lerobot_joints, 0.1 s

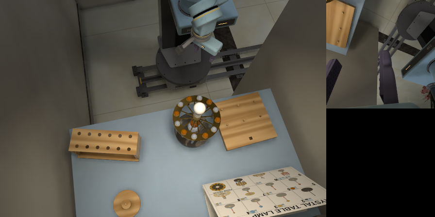R joints -33 33 -75 94 5 94 156, 511 -128 1164, 0 0 -100, -78 -63 0, 56. Torso joints 546. Base. Camera 996 -347 1947, -35 6 -94, 21 98 -2
{"j1.pos": -32.8, "j2.pos": 33.5, "j3.pos": -75.0, "j4.pos": 94.2, "j5.pos": 4.7, "j6.pos": 93.7, "j7.pos": 156.1, "grip.pos": 78, "t1.pos": 546.2, "forward.pos": 0.0, "left.pos": 0.0, "turn_left.pos": 0.0}

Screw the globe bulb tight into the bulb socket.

{"done": true}
